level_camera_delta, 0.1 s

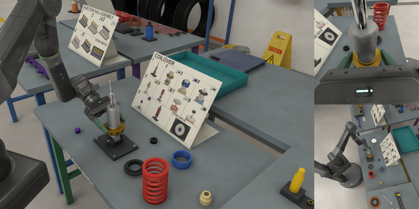R -158 623 848, 67 50 -54, -63 -1 -78, 84. Base. Camera 724, 1 52 85, 100 -2 0

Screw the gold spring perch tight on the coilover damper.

R501500500501531500486 B500500500
